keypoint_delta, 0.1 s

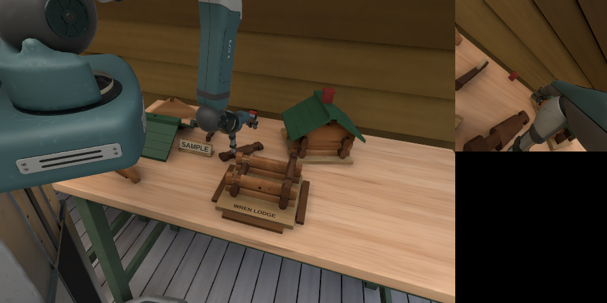R 60 486 779, 23 93 27, 52 -36 77, 96, tips 15 -12 123, 21 106 124, 4 107 125. Base. Camera 1375, 1 57 82, 100 -2 0

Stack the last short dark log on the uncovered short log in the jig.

R498507500508498502500499497t500500500i500500500m500500500
